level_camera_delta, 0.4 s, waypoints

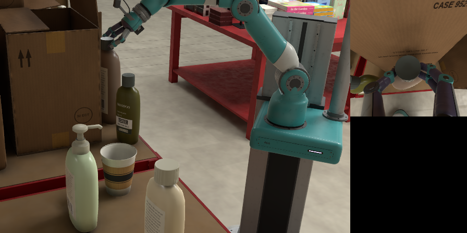R -188 410 1461, -69 65 -31, -41 -1 91, 36, tips 0 -26 122, 10 25 122, -10 23 121. Camera 674, 2 41 91, 100 -5 0

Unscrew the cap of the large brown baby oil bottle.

R496509501499469499485t500526491i500481495m500483496
